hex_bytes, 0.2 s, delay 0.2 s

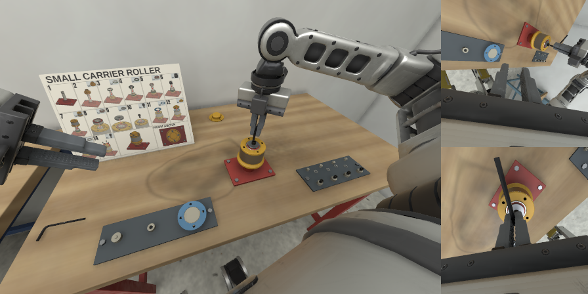R 100 257 328, 0 100 0, 91 0 -42, 5. L -210 181 162, 63 71 32, 63 -71 32, 22. Base. Camera 421, 0 70 71, 100 0 0

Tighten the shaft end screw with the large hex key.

7F87FF8377FF80084DFFF800800800800800800CD7800800800
